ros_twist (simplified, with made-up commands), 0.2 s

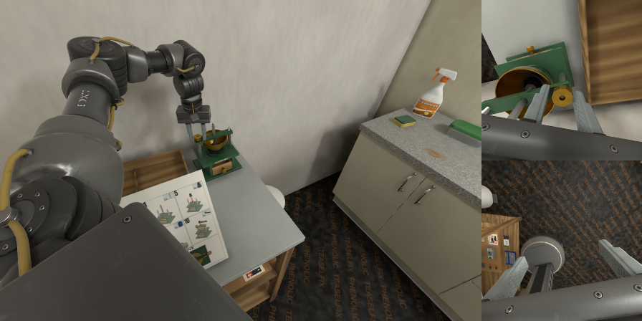R 517 -366 1165, 0 0 -100, 0 -100 0, 110. L 492 617 1010, 0 0 -100, -68 74 0, 38. Base. Head 42 44. Camera 111 55 1519, 53 48 -70, 67 -74 0

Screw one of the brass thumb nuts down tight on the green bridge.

right_twist: {linear: {x: 0.000, y: 0.000, z: 0.000}, angular: {x: 0.00, y: 0.00, z: 0.00}}
right_gripper: {position: 0.110}
left_twist: {linear: {x: 0.001, y: 0.000, z: 0.002}, angular: {x: 0.00, y: 0.00, z: 2.19}}
left_gripper: {position: 0.038}
cmd_vel: {linear: {x: 0.000, y: 0.000}, angular: {z: 0.00}}
head: {pan: 0.00, tilt: 0.00}
